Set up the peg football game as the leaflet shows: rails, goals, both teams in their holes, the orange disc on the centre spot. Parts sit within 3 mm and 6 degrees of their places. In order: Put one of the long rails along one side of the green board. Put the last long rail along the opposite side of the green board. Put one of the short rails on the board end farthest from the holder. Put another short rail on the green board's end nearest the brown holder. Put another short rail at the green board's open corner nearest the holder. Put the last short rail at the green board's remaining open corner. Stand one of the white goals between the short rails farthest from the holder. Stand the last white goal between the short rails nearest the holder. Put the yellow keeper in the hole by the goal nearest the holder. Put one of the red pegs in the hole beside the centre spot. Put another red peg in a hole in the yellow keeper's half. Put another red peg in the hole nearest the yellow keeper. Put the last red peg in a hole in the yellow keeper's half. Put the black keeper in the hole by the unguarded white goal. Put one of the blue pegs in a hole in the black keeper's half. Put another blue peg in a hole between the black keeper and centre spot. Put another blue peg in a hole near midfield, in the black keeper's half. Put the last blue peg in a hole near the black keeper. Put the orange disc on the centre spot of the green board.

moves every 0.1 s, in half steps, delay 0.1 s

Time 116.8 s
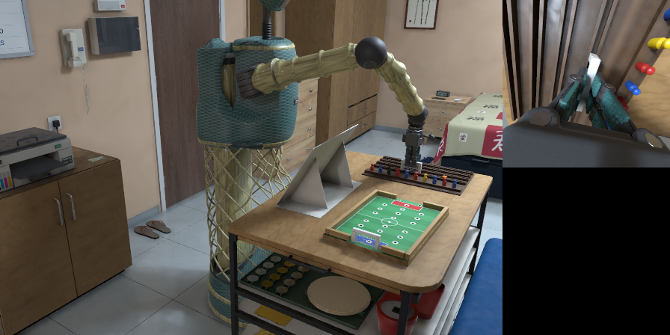C520 R682670734501600500442501419010e607541671

R500480500
R499462497
R492444480
R483438456
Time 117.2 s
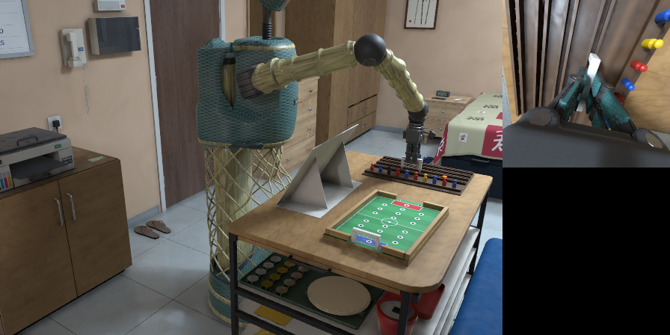C520 R681662732501600500442500419010e604536669

R474448428
R465466405
R462480396499502502500
R462488394
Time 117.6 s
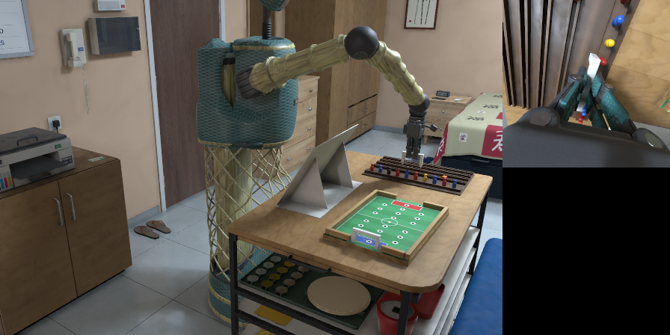C520 R674654713501600500441501419010e592530655

R464492395
R462498396
R462502394
R464504395499502502500
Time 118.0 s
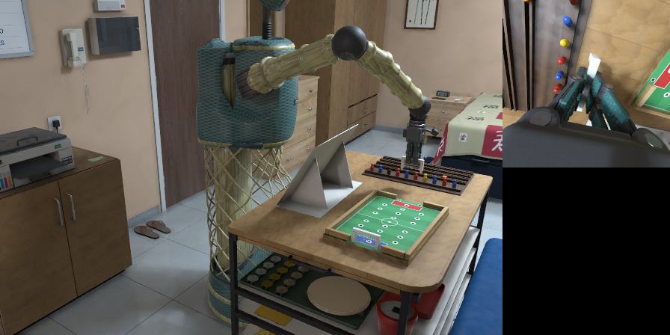C520 R666653690501600500441500419010e578530641

R464506397
R462508396
R462510396498502499500
R465514399
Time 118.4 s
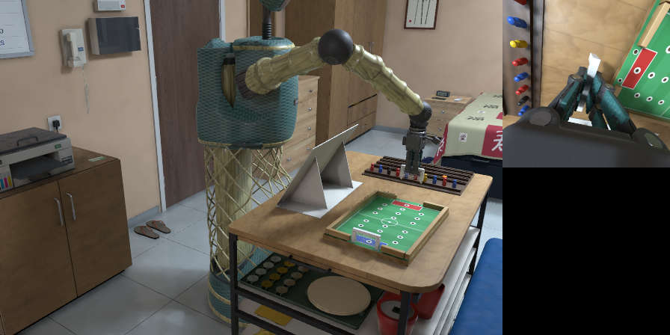C520 R658655667501600500440500420010e564532630

R468520409
R474522421
R480526442
R484530461
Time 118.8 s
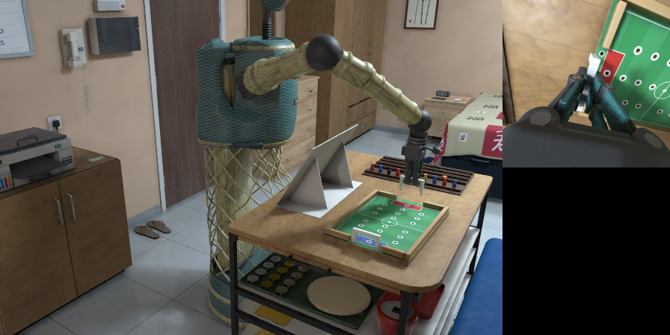C520 R653660649500600499440500420010e555537623

R492528480
R500520494
R502510501
hold
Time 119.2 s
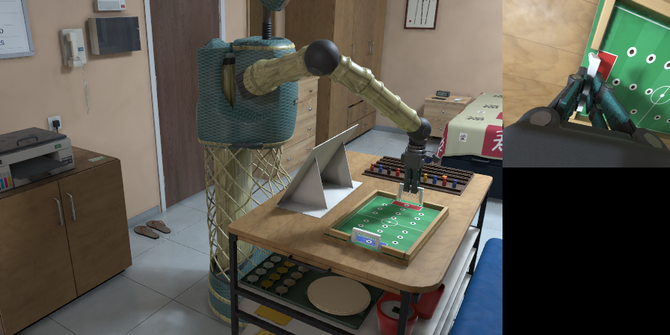C520 R652665647500600499440499420010e555539622

hold
hold
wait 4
R499500502
R501504503499500502500
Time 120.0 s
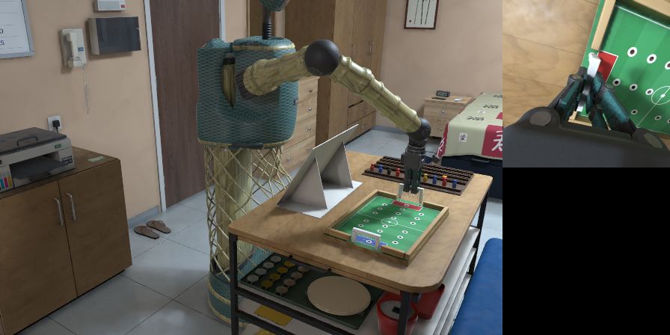C520 R652665647500600499440499420010e555539622

R499506502497500503500
R499506502
R499506502
R500510500
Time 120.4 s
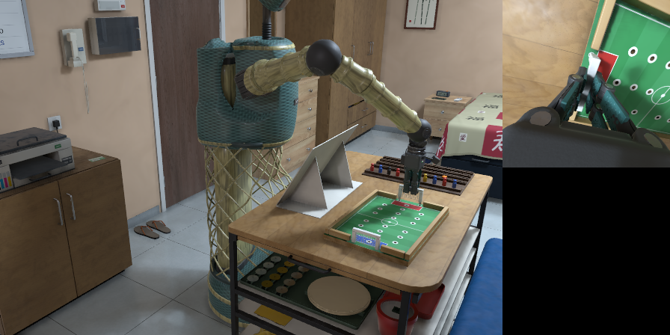C520 R652666647499600498440498420010e557539623

R502512501
R501512503
R499510502500500500500
R499508502
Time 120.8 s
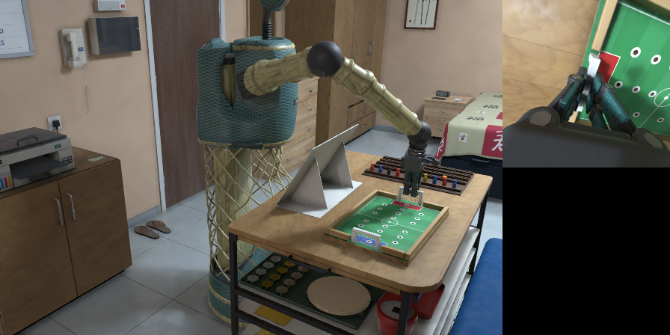C520 R652669647499600498440498420010e558541623

R500504500
hold
hold
R499498502500500500513
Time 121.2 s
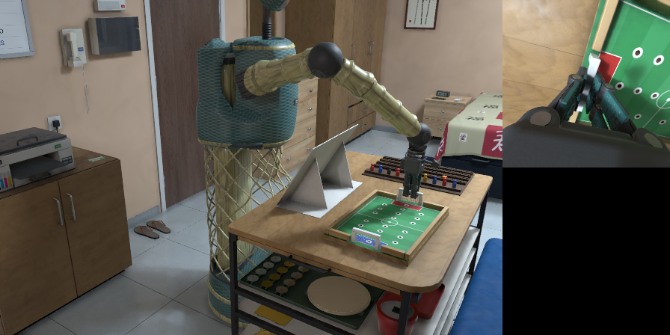C520 R652670647499600498440498420010e558541623

hold
hold
R500500500
hold
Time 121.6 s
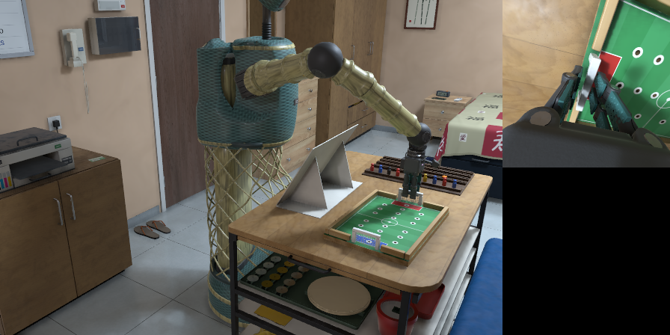C520 R652669647499600498440498420024e558541623

R499484502
R501458504500498500500
R509444516500490500500
R520450534500478500500
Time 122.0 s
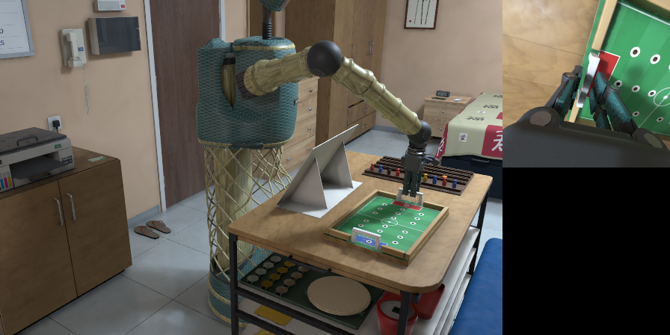C520 R652664647499600498441498419024e556538623

R528464548500468500500
R533476552500462500500
R531486551500462500500
R530490553500462500500
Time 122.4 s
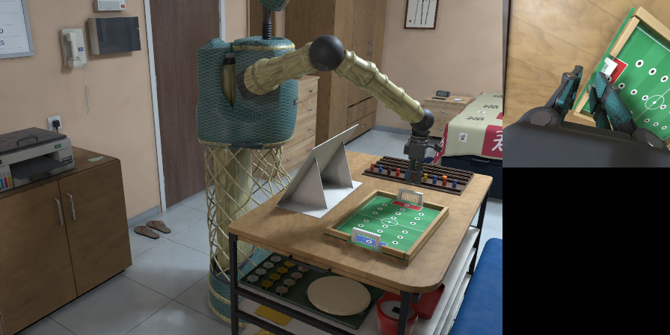C520 R658657657500600498462498408024e561536627

R532494553502462501500
R534496554503462499503
R532498553501462498500
R530498553500462500500
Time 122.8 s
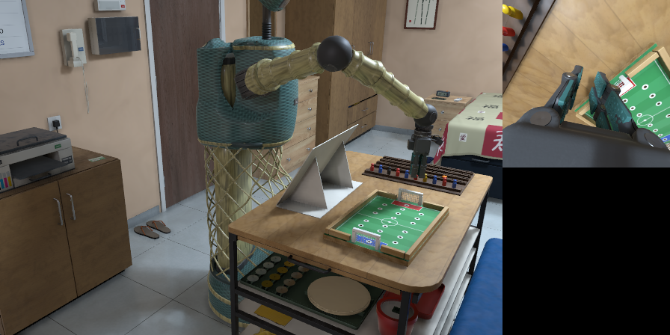C520 R665656668500600499490499401027e569537631

R530500553500462500500
R532502553502462501500
R532504553502462501500
R532504553501462498500
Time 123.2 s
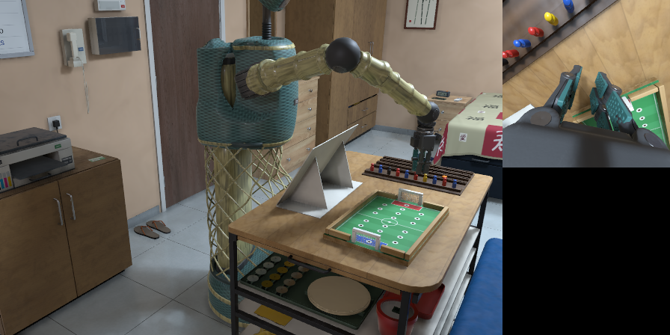C520 R672656680500600499519499402027e578540637

R531506551501462498500
R532506553501462498500
R529510550500464500500
R527512545500468500500
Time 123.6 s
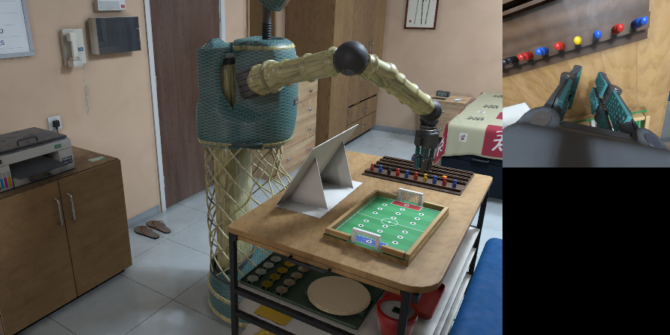C520 R679657691500600499546499411027e586543642

R523514538500472500500
R517518531500478500500
R514520522503484499500
R509522511
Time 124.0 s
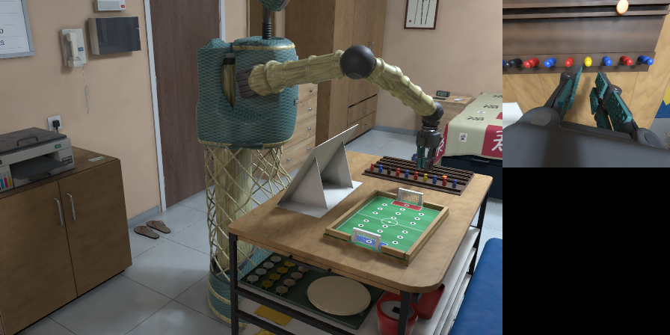C520 R683661699500600499562499421027e591547646

R501518503500498500500
hold
hold
hold
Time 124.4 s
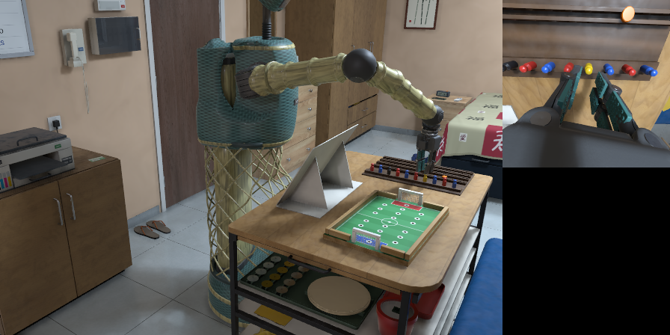C520 R684664700500600499564500423027e592549647

hold
R500514500
R502530501
R502540501
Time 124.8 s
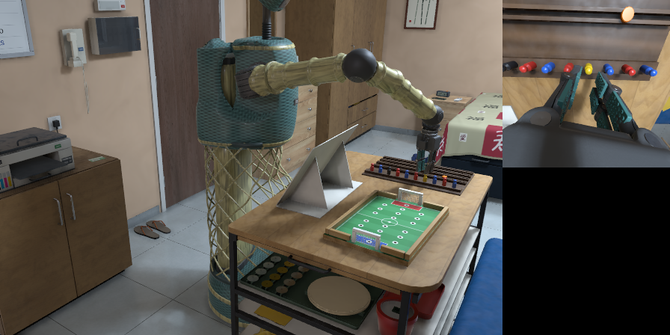C520 R684666700500600499563500423027e593550647

R501540498
R498534499
R499524502
R499514502
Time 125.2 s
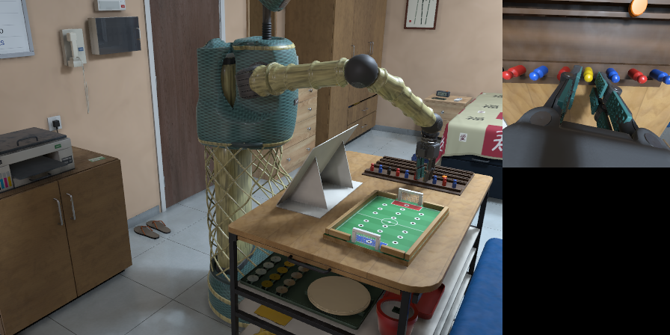C520 R684674699500600500563500423027e594555648

hold
R500502500
R500500500500500500473
hold
